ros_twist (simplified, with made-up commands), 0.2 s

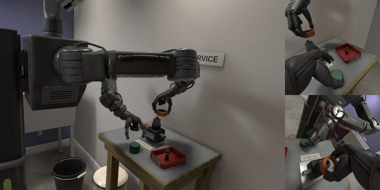R 508 -132 162, 0 0 -100, -64 77 0, 47, tips 12 9 104, 20 68 105, 6 69 105, -8 35 48, -18 35 43. L 348 -149 74, -11 -49 -87, -98 21 0, 62, tips 13 -2 104, 19 -76 105, 5 -77 105, -8 -34 55, -18 -33 50. Camera -112 -748 421, 61 76 -21, 79 -61 9

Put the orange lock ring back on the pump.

right_twist: {linear: {x: -0.030, y: 0.036, z: -0.014}, angular: {x: 0.01, y: -0.01, z: 0.26}}
right_gripper: {position: 0.032}
right_thumb: {thumb_x: 0.000, thumb_y: 0.000, thumb_z: 0.000}
right_index: {index_x: 0.000, index_y: 0.000, index_z: 0.000}
right_middle: {middle_x: 0.000, middle_y: 0.000, middle_z: 0.000}
right_ring: {ring_x: 0.000, ring_y: 0.000, ring_z: 0.000}
right_little: {little_x: 0.000, little_y: 0.000, little_z: 0.000}
left_twist: {linear: {x: 0.000, y: 0.000, z: 0.000}, angular: {x: 0.00, y: 0.00, z: 0.00}}
left_gripper: {position: 0.062}
left_thumb: {thumb_x: 0.000, thumb_y: 0.000, thumb_z: 0.000}
left_index: {index_x: 0.000, index_y: 0.000, index_z: 0.000}
left_middle: {middle_x: 0.000, middle_y: 0.000, middle_z: 0.000}
left_ring: {ring_x: 0.000, ring_y: 0.000, ring_z: 0.000}
left_little: {little_x: 0.000, little_y: 0.000, little_z: 0.000}
